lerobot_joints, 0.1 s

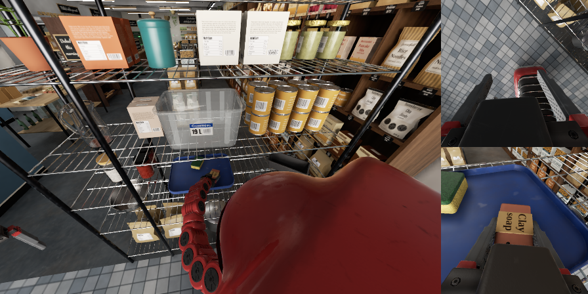R joints 48 3 -25 22 98 15 -143, 540 -540 22, 28 -82 -50, -95 -32 0, 55. L joints 49 35 -31 5 16 -39 19, 655 170 247, 0 0 -100, 0 -100 0, 80. Torso joints 789. Camera 136 -69 747, 47 -63 -62, -80 -60 0
{"right_j1.pos": 47.5, "right_j2.pos": 3.1, "right_j3.pos": -25.3, "right_j4.pos": 21.9, "right_j5.pos": 97.9, "right_j6.pos": 15.0, "right_j7.pos": -142.8, "right_grip.pos": 68, "left_j1.pos": 49.2, "left_j2.pos": 35.5, "left_j3.pos": -31.1, "left_j4.pos": 5.0, "left_j5.pos": 16.3, "left_j6.pos": -39.0, "left_j7.pos": 19.5, "left_grip.pos": 100, "t1.pos": 788.6}

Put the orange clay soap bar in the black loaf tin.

{"right_j1.pos": 46.4, "right_j2.pos": 3.0, "right_j3.pos": -26.5, "right_j4.pos": 22.7, "right_j5.pos": 97.4, "right_j6.pos": 15.3, "right_j7.pos": -145.7, "right_grip.pos": 56, "left_j1.pos": 49.3, "left_j2.pos": 35.5, "left_j3.pos": -31.1, "left_j4.pos": 5.1, "left_j5.pos": 16.3, "left_j6.pos": -39.0, "left_j7.pos": 19.5, "left_grip.pos": 100, "t1.pos": 788.6}
